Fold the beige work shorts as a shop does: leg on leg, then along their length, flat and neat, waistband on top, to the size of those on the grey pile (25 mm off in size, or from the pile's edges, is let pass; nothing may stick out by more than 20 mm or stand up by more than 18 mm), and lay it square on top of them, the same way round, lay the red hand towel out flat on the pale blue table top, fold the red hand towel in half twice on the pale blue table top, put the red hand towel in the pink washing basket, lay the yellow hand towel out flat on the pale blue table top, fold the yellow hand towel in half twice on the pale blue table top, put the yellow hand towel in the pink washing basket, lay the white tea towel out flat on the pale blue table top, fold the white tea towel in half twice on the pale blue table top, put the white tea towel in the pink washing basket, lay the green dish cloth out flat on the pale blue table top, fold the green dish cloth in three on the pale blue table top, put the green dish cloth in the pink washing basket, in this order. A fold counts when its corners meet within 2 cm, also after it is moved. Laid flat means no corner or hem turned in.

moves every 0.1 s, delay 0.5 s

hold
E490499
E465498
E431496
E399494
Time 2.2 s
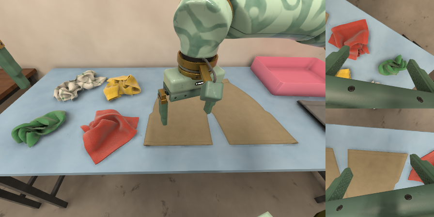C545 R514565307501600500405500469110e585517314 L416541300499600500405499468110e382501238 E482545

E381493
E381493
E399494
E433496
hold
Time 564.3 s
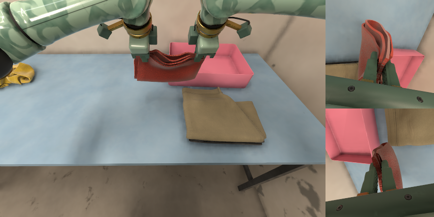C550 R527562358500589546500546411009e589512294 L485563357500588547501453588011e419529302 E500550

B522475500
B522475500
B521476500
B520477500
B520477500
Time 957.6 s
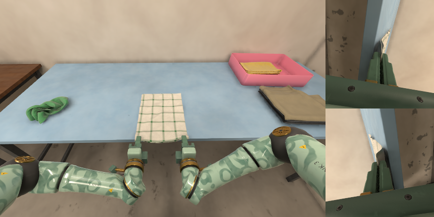C545 R522631335499524597500597476002e579577293 L474633334499523597500403523003e408591279 E500545

R500466504493500500500e509470503 L500466503493500500500e496485508
R501466504493501500500e508471502 L500466503493500500500e498485508
R501466503492501500500e508471500 L500466503493499499500e499484509
R501466502492500500500e507470499 L500465502493499499500
R501466501493500500500 L500465501493500500500
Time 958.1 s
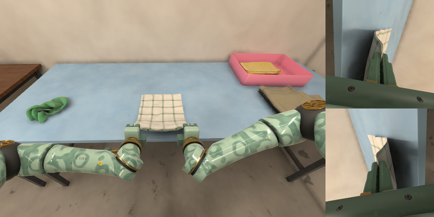C545 R522612339498545589500589455002e587556298 L474614337499545589500411545003e402579285 E500545

R500465500493500499500 L501465501492500500500
R500465500494500499500 L501465500493500500500
R500465500495500500500 L501465499495500500500
R501465499496501500500 L500464498496500500500
R501464499496501500500 L500464498496500499500
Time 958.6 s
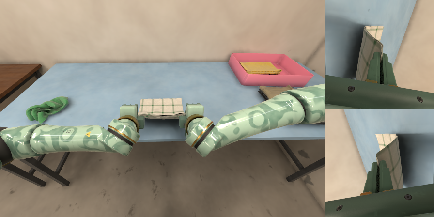C545 R522594340498557582500582443002e592540298 L473595339499556583499417556003e401570289 E500545

R500465499496500500500 L500464498497500499500
R500465498497500500500 L500464498497500500500
R501465498497500500500 L501464498497500500500
R501464498497500500500 L501464497497500500500
R500464497497501500500 L500464496497500500500
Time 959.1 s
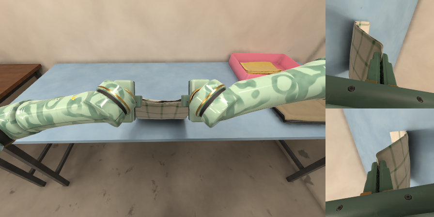C545 R522577339499563577500577437002e594529297 L473579339499564577499423564003e403562294 E500545

R500465496497501499500 L500465495496500500500
R500472496497500500500 L500471496
R500480497498500500500 L500479497498500499500
R501489499 L500489499
R500496500
